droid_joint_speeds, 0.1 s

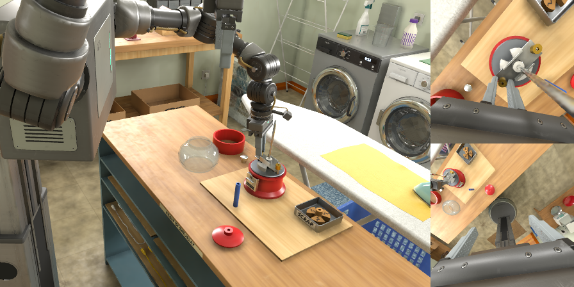R joints 161 9 -124 113 -40 56 -161, 379 -77 579, 0 0 -100, 0 -100 0, 110. L joints 83 37 -108 82 -61 -4 105, 584 310 132, 11 -6 -99, -49 -87 0, 21. Torso joints 867. Base. Camera 283 -896 828, 11 87 -49, 99 -7 8

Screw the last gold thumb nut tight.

[0.00, 0.00, 0.00, 0.00, 0.00, 0.00, 0.00, 0.00, 0.10, -0.04, -0.18, -0.11, 0.10, 0.27, -1.29, 0.89, 0.001, 0.000, 0.000, 0.00]
